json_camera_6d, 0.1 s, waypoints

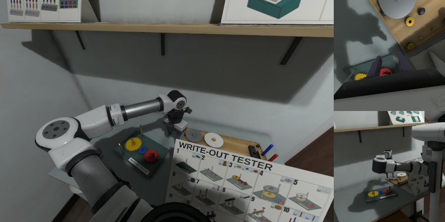R 37 131 597, 0 78 62, 75 41 -51, 44. Base. Camera 1473, 0 -78 -63
{"arm": {"position": [0.037, 0.131, 0.597], "rotation": [0.656, -0.470, 0.591, 0.755, 0.412, -0.511], "gripper": 0.044}, "base": [0.000, 0.000, 0.000]}

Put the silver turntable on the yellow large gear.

{"arm": {"position": [0.081, 0.122, 0.618], "rotation": [0.964, -0.163, 0.210, 0.266, 0.605, -0.751], "gripper": 0.044}, "base": [0.001, 0.001, 0.000]}
